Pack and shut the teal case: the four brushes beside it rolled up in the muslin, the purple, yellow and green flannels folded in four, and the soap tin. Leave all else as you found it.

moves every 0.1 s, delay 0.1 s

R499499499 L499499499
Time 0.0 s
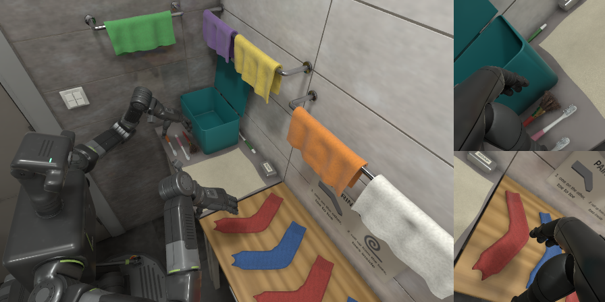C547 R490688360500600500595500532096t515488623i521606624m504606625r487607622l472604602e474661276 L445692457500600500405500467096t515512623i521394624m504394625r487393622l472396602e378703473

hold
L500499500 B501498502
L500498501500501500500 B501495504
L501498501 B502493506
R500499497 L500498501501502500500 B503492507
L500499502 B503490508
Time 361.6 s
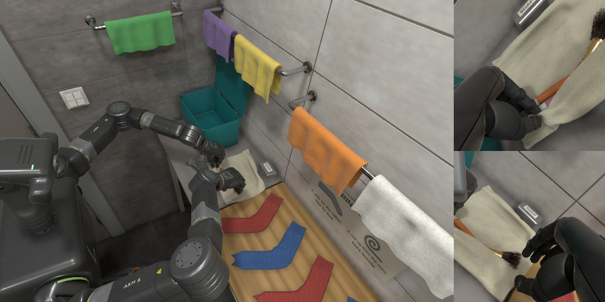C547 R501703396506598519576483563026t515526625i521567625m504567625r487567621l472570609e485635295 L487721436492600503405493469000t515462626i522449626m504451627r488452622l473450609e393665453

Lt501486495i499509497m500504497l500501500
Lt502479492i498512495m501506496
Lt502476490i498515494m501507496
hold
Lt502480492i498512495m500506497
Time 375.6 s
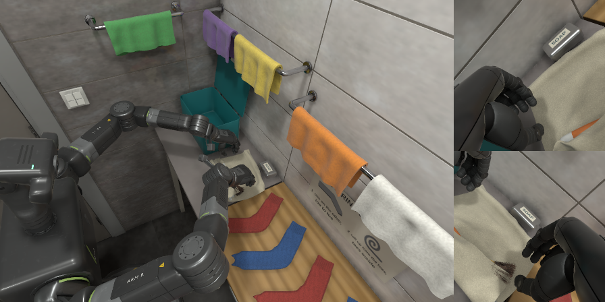C547 R515706402503599515576488564026t515526625i521567625m504567625r487567621l472570609e485640302 L505711447507600507404508473026t515473624i521433625m504433625r488432622l472431609e400663450

R533509516498500501500 L525502510499502503500
R530513515498500502500 L523505509
R527516514498500502500 L522509509
R525519512499500502500 L521511509501501500500
R520519510499500501500 L517513507
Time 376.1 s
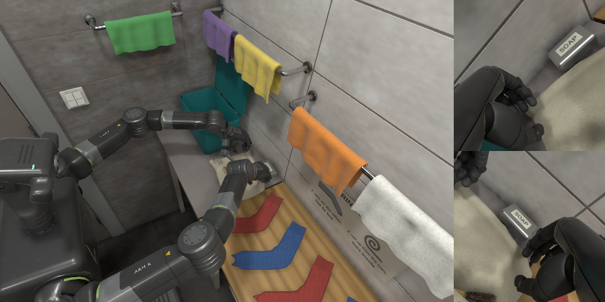C547 R530713410499599511576493565026t515526625i521567625m504567625r487567621l472570609e483655315 L517715453503600506403505476026t515473624i521433625m504433625r488432622l472431609e413666442

R515519507499500501500e489532522 L513513504
R508518503e493528515 L507514502
R503518500e496524507 L502514500
R500513498e498516503 L500512499
R499509498e498512502 L499509498
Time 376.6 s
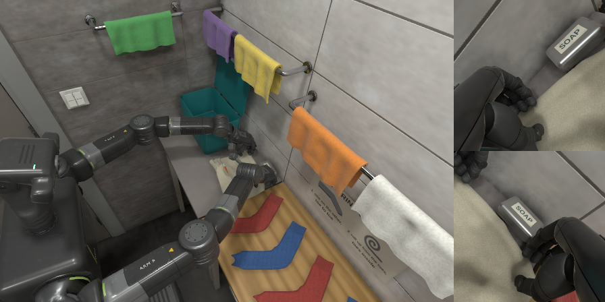C547 R534723412498599510576495565026t515526625i521567625m504567625r487567621l472570609e480666321 L521723454503600506403505476026t515473624i521433625m504433625r488432622l472431609e417670438

R499504498 L499504498
hold
L499499499
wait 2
R499499498
R499500498 L499500499
R499502498 L499501499
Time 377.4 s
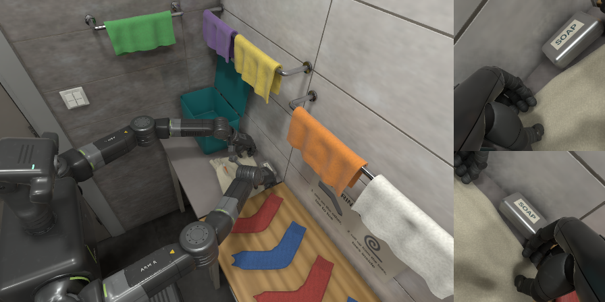C547 R534724412498599510576495565026t515526625i521567625m504567625r487567621l472570609e480668321 L521724454504600506403505476026t515473624i521433625m504433625r488432622l472431609e417671438

R499502499 L499502498
R498502499
R498503499 L500502499
R499503499 L500502499
hold
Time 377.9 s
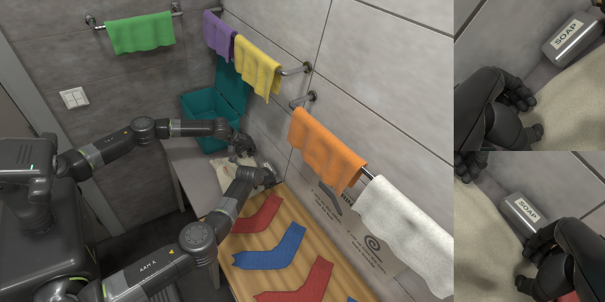C547 R534725412498599510576495565025t515527624i521567625m504567625r487567621l472570609e480668322 L521725454504600506403505476026t515473624i521433625m504433625r488432622l472431609e418672437

hold
hold
Rt500503500i500499500r500496500l500495500 L499502499t501499500r500504500l500504500
R498503498t501511498i500495499m500498500r500495500l500494500 L498502499t501492498i500504499m500502499r500506500l500505500
R497503497t501518495i500491498m500495499 L497502499t502484496i500508498m500504499
R497502497t502519494i500490497m500494498r500497500l500497500 L496502498t502481494i500509497m500505498
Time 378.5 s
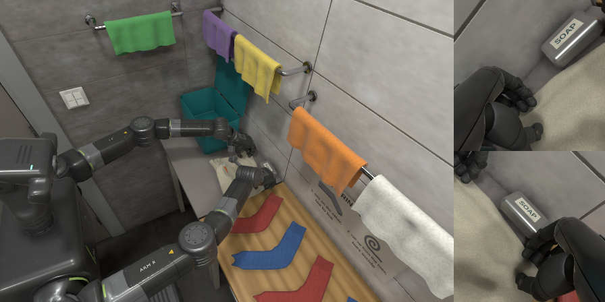C547 R534725412498599510576495565013t516536623i521562624m504565625r487563621l472564609e480668321 L521725454504600506403505476016t515467623i521437624m504435625r488437622l472435609e417672438

R497501497i500493498m500495499r500497500l500498500 L496501498i500507498m500504499r500502500l500502500
R496501496i500496499l500498500 L496500498t501493498i500505499m500504499r500502500l500502500
R496501496t500504499m500498500r500498500l500498500 L496500498l500502500
R496501496t500505499i500496499m500498500r500498500l500498500 L496501498t500497500m500502500r500502500l501502500
Ri500495499m500498500l500498500 L497501498t500496499i500505499m500502500r500503500l501503500
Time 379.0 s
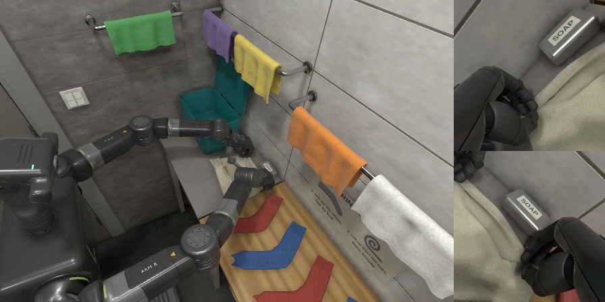C547 R533725411498599511576494565000t517546620i521558624m504559623r487559621l472561609e482668319 L519725454504600506403506476000t517455620i521442623m504441623r488440622l472438609e415672439

R497502497t500505498i500494498m500498500r500498500l500498500 L497502498t500495499m500502500
Rt500505498i499493498m500497500r500498500l500498500 L497502498i499506499m500503500r500502500l500502500
R498503497 Lt500495498r500502500l500502500
L498503499t500494498i500507498m500502500r500502500l500502500
Rt501506498i500493498m500498500r500499500l500499500 Li500507498m500502500r500502500l500502500
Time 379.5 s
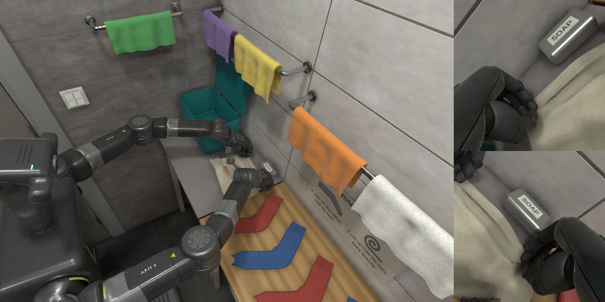C547 R532725411498599511576494565000t516546620i520558624m504557623r487557621l472559609e482667318 L519725453505600506403506476000t516453620i521442624m504444623r488444622l473442609e415672440

hold
Rt501507498i500492498r500499500 Lt501494498i499508498m500502500r500502500l500502500
Rm500497500r500499500l501499500
Rt500508497r500498500 Li500509497m500502499
R499503498i499491497l500498500 L498503500t501493497i500509497m500502499r500501500l500501500
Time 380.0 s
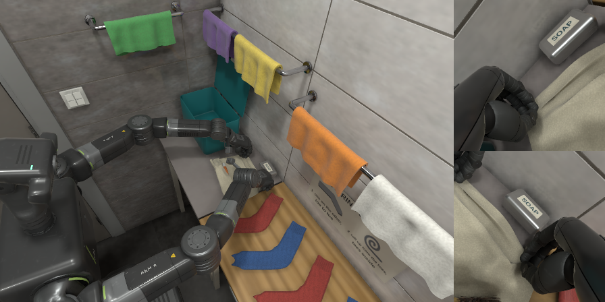C547 R532725411499599511576494565000t516546621i521558625m504557624r487555621l473557609e482667318 L519725453505600506403506476000t516452620i521443624m504445624r488446622l473444609e415672440

Rm500497499 Lm500502499r500501500l500501500
hold
Ll500501500
Rt501509496r500499500 Lr500501500
R499502497 L498502499
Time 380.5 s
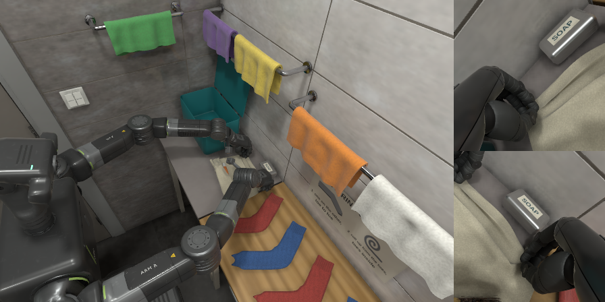C547 R532725411498599511576494565000t516546621i521558625m504556624r487554621l472556609e482667318 L519725454505600506403506476000t516451620i521443624m504446623r488447622l472445609e415672440

R498500497 L498500499
R498497497 L498497499
R498492497499501500500 L498493499500499501500m500502500
R498488497 L498488499
R497486497i500490497 L497486498i499508497
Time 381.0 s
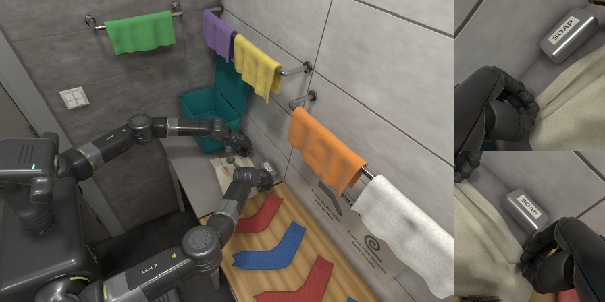C547 R532723411498600510576495564000t516546621i521558625m504556624r487553621l472556609e483665317 L518723454503600506403505475000t515451620i521444624m504447623r488448622l472446609e414671440

R498488497 L497487498t502494498i499509497l500501500
R499490498m500497500l500499500 L498490498
R499494498 L499493498r500501500
Rt501510496m500497499r500499500 Lt502493497m501502499
Ri499490496l501499500
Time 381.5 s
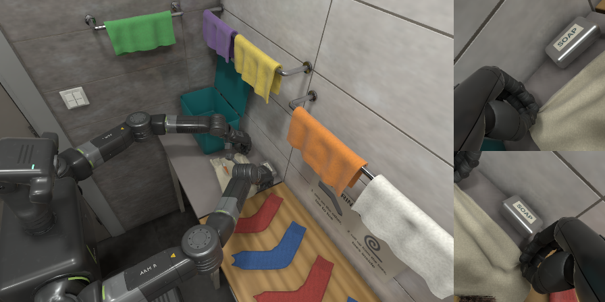C547 R531719410498600510576495564000t516546621i521557625m504555624r487553621l472555609e483663316 L517719453503600506403505475000t515451620i521444625m504447624r488449622l472447609e413669441

hold
Rm500497499 Li499510496
hold
hold
Rt501510496
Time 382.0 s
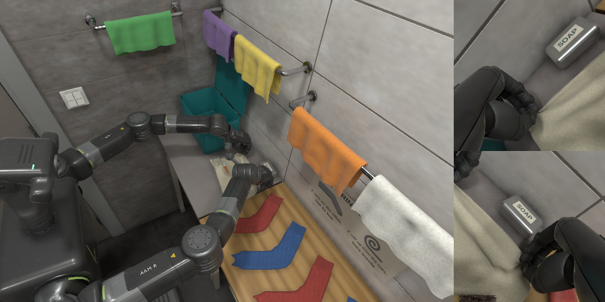C547 R531719410498600510576495564000t516546621i521557625m504555624r487552621l473554609e483663316 L517719453503600506403505475000t515451620i521444625m505447623r488449622l472447609e413669441

hold
Rr500499500
Rl500499500
hold
hold
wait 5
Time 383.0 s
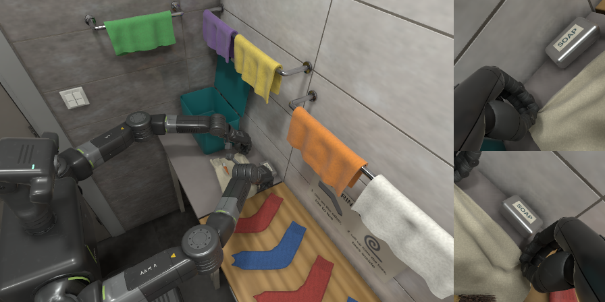C547 R531719410498600510576495564000t516546621i521557625m504555624r487551621l473553609e483663316 L517719453503600506403505475000t515451620i521444625m505447623r488449622l472447609e413669441

hold
hold
hold
hold
hold
hold
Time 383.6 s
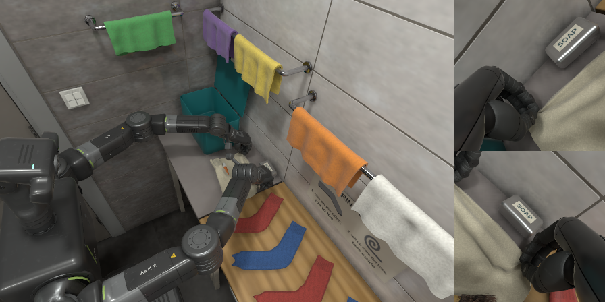C547 R531719410498600510576495564000t516546621i521557625m504555624r487551621l473553609e483663316 L517719453503600506403505475000t515451620i521444625m505447623r488449622l472447609e413669441

hold
hold
hold
hold
hold
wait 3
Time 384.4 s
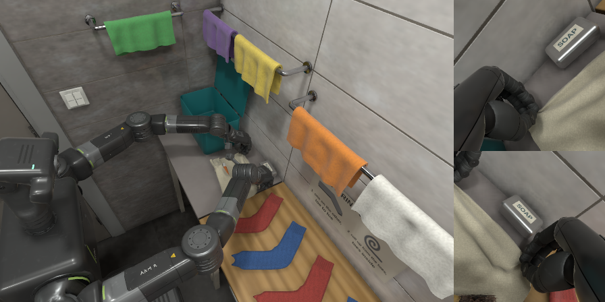C547 R531719410498600510576495564000t516546621i521557625m504555624r487551621l473553609e483663316 L517719453503600506403505475000t515451620i521444625m505447623r488449622l472447609e413669441

hold
hold
hold
hold
hold
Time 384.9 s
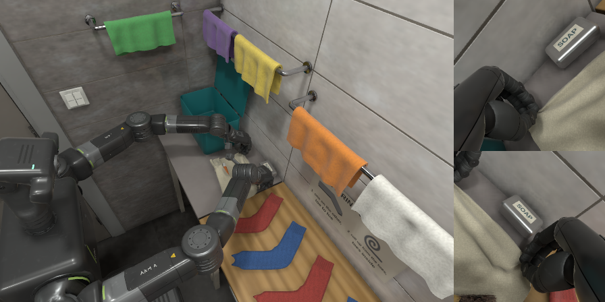C547 R531719410498600510576495564000t516546621i521557625m504555624r487551621l473553609e483663316 L517719453503600506403505475000t515451620i521444625m505447623r488449622l472447609e413669441

hold
hold
hold
hold
hold
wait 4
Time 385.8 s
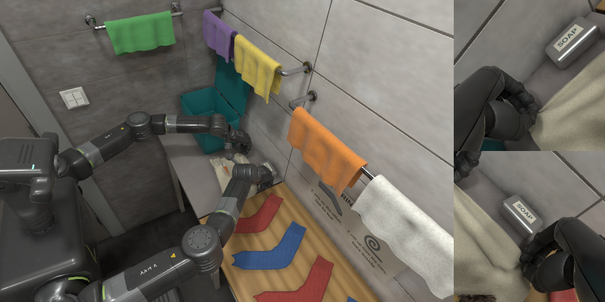C547 R531719410498600510576495564000t516546621i521557625m504555624r487551621l473553609e483663316 L517719453503600506403505475000t515451620i521444625m505447623r488449622l472447609e413669441

hold
hold
hold
R497495497 L497495498
R496491496 L495490496
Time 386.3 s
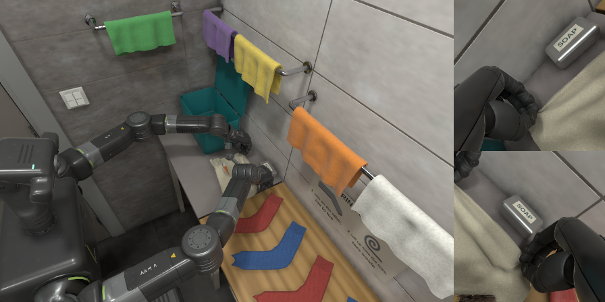C547 R531719410498600510576495564000t516546621i521557625m504555624r487551621l473553609e483663316 L517719453503600506403505475000t515451620i521444625m505447623r488449622l472447609e413669441

R494486495 L492484495
R492483495 L489480494501500499500
R491482495501500499500 L488479494
R491483494 L488479493500500499500
R489484493501501499500 L487481492500500499500
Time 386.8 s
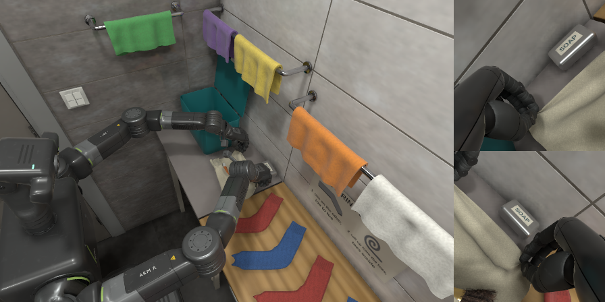C547 R528713409499599510576494564000t516546621i521557625m504555624r487551621l473553609e485657312 L513711451504600507403506475000t515451620i521444625m505447623r488449622l472447609e408665445

R488485492 L485483491500500499500e487491508
R485487492501500499500 L483486490501500498500e484492509
R483489491502500498500 L481487490e483494509
R482490490502500498500 L480490489501501498500e480498510
R483490489502500498500 L480489489500501498500e482497509
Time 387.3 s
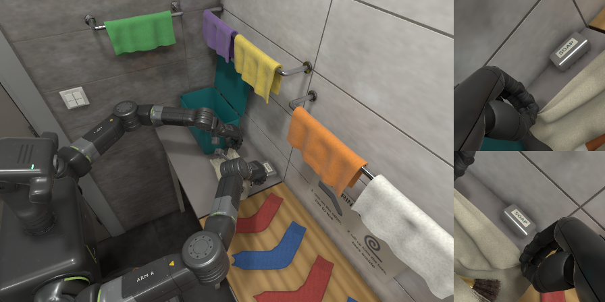C547 R521706405502599513577490563000t516546621i521557625m504555624r487551621l473553609e487651305 L505704447508599508404509475000t515451620i520444625m505447623r488449622l472447609e399661451

R483491490 L480490489500500498500e482497508
R482490490501500499500 L480490489500500498500e482497507
R481493490502500498500 L480493489501500497500
R482497489502500498500 L480497489501500497500
R482501490502500498500 L480502489501500497500
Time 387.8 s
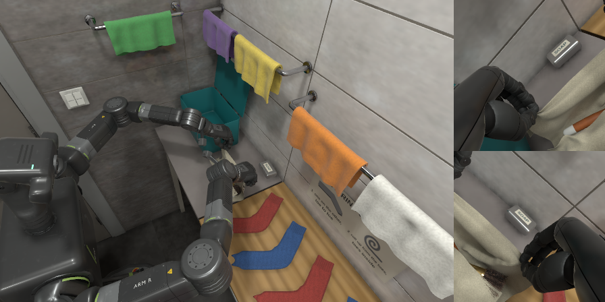C547 R512703401505599516576486563000t515546621i521557625m504555624r487551621l473553609e488646298 L495700442513599509404514476000t515451620i520444625m505448623r488449622l472447609e389661455

R482504490502500498500 L480505489501501497500
R482505490502500497500 L480507488501501497500
R482506490502501497500 L479507488500500497500
R482506490502501498500 L480507489500500497500
R482507490502500498500 L481508490501500497500
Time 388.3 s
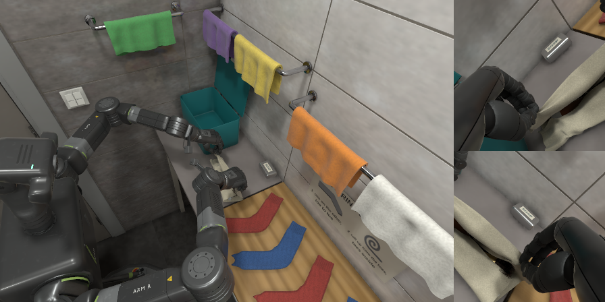C547 R504705397510598519576480562000t515546621i521557625m504555624r487551621l473553609e489646294 L485704437518598510405520476000t515451620i520444625m505448623r488449622l472447609e379664458

R484509490502500497500 L483512490501500497500
R484512491503500497500 L485514491501501497500
R485514491503500497500 L486517492501501497500e487507502
R485514492502500498500 L486517493501500496500e488507501
R486515492502500498500 L487519493501500496500e488509501
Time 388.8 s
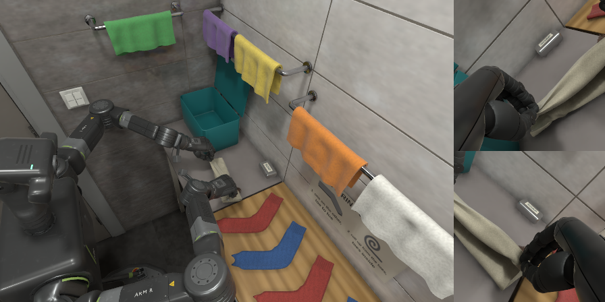C547 R496711393515596523575474560000t515546621i521557625m504555624r487551621l473553609e490650292 L478711434524596512406526478000t515451620i520444625m505448623r488449622l472447609e372668459

R487515493502500498500 L488518493501500497500
R490514493502500498500 L491516494
R493511495 L494511496500500499500
R496505497 L497505498500500499500
L499501498
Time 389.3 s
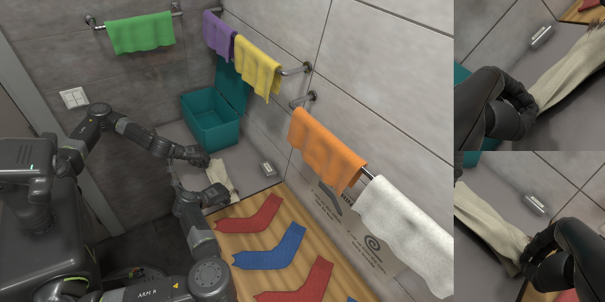C547 R491718390517595526575470560000t515546621i521557625m504555624r487551621l473553609e491655292 L473719431528595512407530478000t515451620i520444625m505448623r488449622l472447609e368671459

R499499499
hold
hold
hold
hold
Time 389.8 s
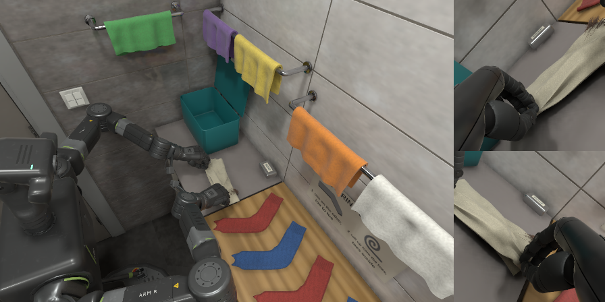C547 R491718390517595526574470560000t515546621i521557625m504555624r487551621l473553609e491655292 L473719431528595512407530478000t515451620i520444625m505448623r488449622l472447609e368671459

hold
hold
hold
hold
hold
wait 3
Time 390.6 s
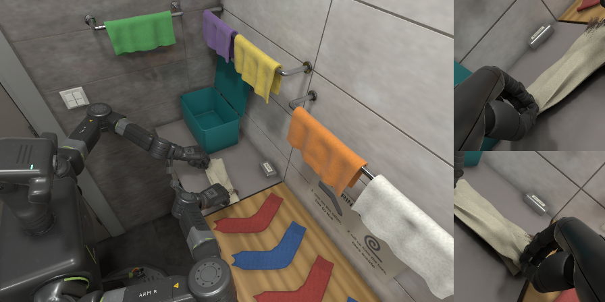C547 R491718390517595526574470560000t515546621i521557625m504555624r487551621l473553609e491655292 L473719431528595512407530478000t515451620i520444625m505448623r488449622l472447609e368671459

hold
hold
hold
hold
hold
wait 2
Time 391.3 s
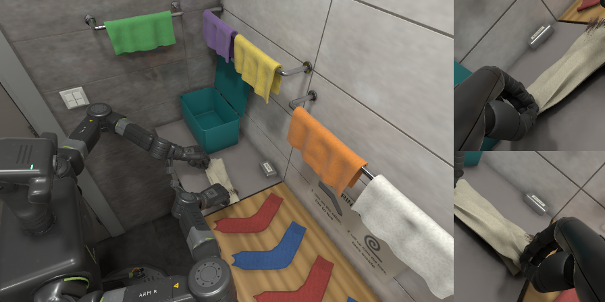C547 R491718390517595526574470560000t515546621i521557625m504555624r487551621l473553609e491655292 L473719431528595512407530478000t515451620i520444625m505448623r488449622l472447609e368671459

hold
hold
hold
hold
hold
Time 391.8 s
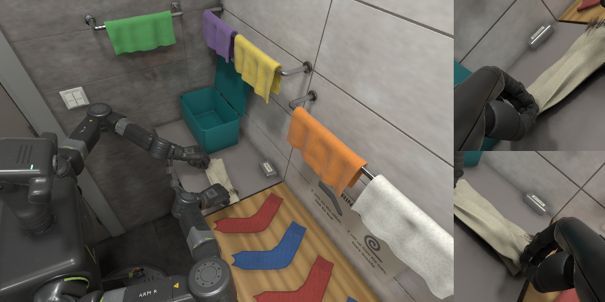C547 R491718390517595526574470560000t515546621i521557625m504555624r487551621l473553609e491655292 L473719431528595512407530478000t515451620i520444625m505448623r488449622l472447609e368671459

hold
hold
hold
hold
hold
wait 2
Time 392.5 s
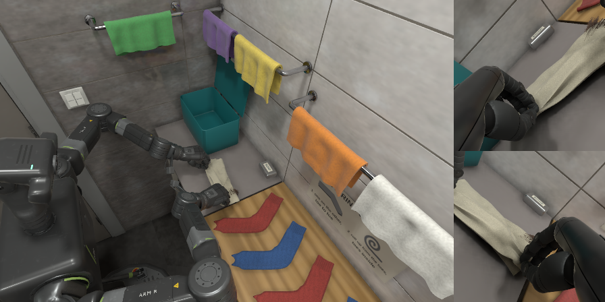C547 R491718390517595526574470560000t515546621i521557625m504555624r487551621l473553609e491655292 L473719431528595512407530478000t515451620i520444625m505448623r488449622l472447609e368671459

hold
hold
hold
hold
hold
hold
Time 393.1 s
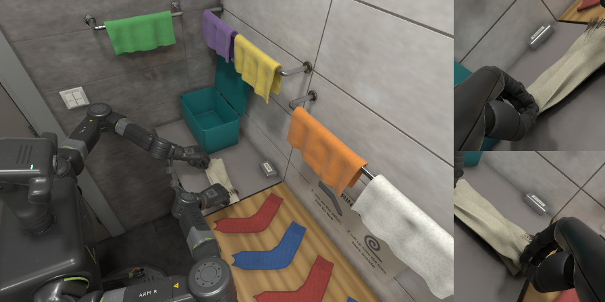C547 R491718390517595526574470560000t515546621i521557625m504555624r487551621l473553609e491655292 L473719431528595512407530478000t515451620i520444625m505448623r488449622l472447609e368671459

hold
hold
hold
hold
hold
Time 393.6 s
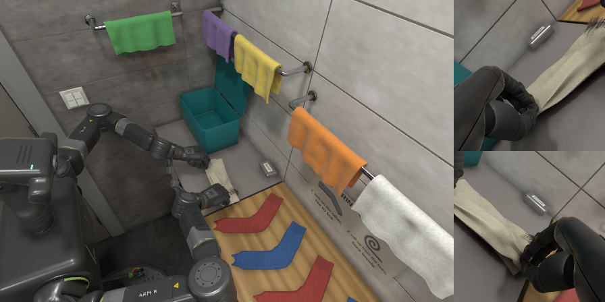C547 R491718390517595526574470560000t515546621i521557625m504555624r487551621l473553609e491655292 L473719431528595512407530478000t515451620i520444625m505448623r488449622l472447609e368671459

hold
hold
hold
hold
hold
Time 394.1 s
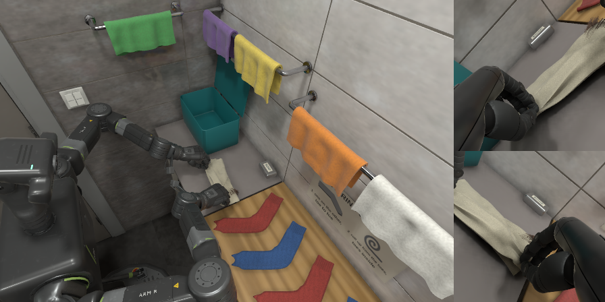C547 R491718390517595526574470560000t515546621i521557625m504555624r487551621l473553609e491655292 L473719431528595512407530478000t515451620i520444625m505448623r488449622l472447609e368671459

hold
hold
hold
hold
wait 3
L499499499
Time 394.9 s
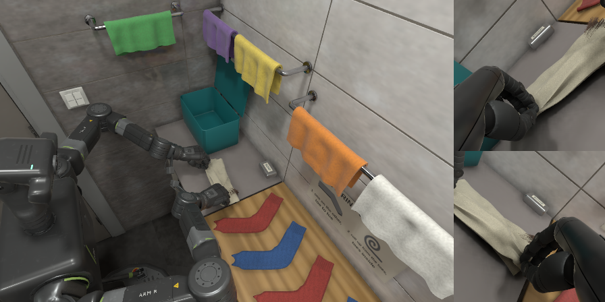C547 R491718390517595526574470560000t515546621i521557625m504555624r487551621l473553609e491655292 L473719431528595512407530478000t515451620i520444625m505448623r488449622l472447609e368671459

R499502498499500501500 L499502499500500501500
R499505498498500502500 L498506498500500503500
R499507498498500503500 L497508498499500504500
R499507498498500503500 L497507498499500504500
L498503499499500503500
